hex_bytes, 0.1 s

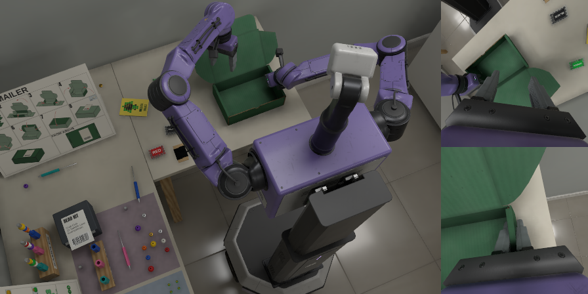R 200 1491 955, -21 84 50, 92 0 38, 13. L 13 1288 880, 6 99 -16, -90 12 42, 62. Base. Camera 2321, 0 91 40, 100 0 0

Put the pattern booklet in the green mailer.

800800800800800800F5F7158DB7D972B7A09BF39C800800800
